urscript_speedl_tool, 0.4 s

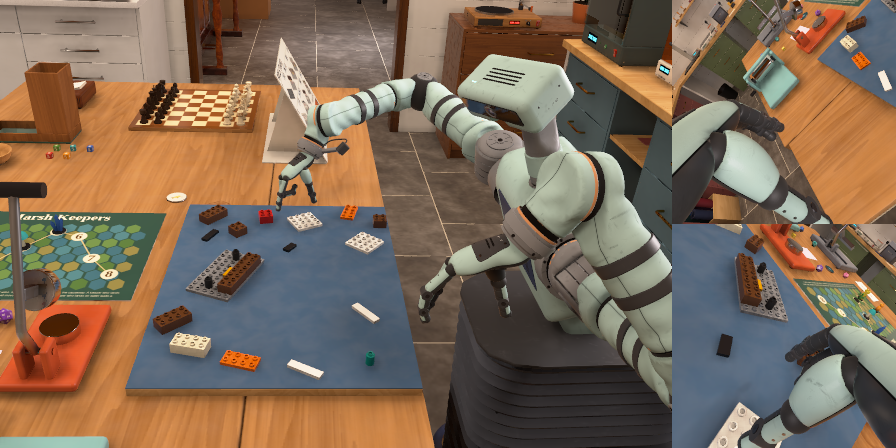R -70 687 1296, 9 98 -17, -87 -1 -50, 54, tips 12 -6 104, 13 85 105, 5 37 62. L 174 472 622, 0 100 0, 100 0 4, 81, tips 13 10 103, 18 -89 104, 3 -90 105. Base. Camera 775, 2 50 87, 100 -3 0

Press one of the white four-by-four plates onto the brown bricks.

speedl(in_tool([-0.055, -0.074, 0.060, 0.01, 0.05, 0.05]), a=5) # right
rq_move(82) # right
set_thumb([0.000, 0.000, 0.000]) # right
set_index([0.000, 0.000, 0.000]) # right
set_middle([0.000, 0.000, 0.000]) # right
speedl(in_tool([0.001, -0.001, 0.000, 0.00, 0.00, 0.00]), a=5) # left
rq_move(0) # left
set_thumb([0.000, 0.000, 0.000]) # left
set_index([0.000, 0.000, 0.000]) # left
set_middle([0.000, 0.000, 0.000]) # left
set_base([0.000, 0.000, 0.000])
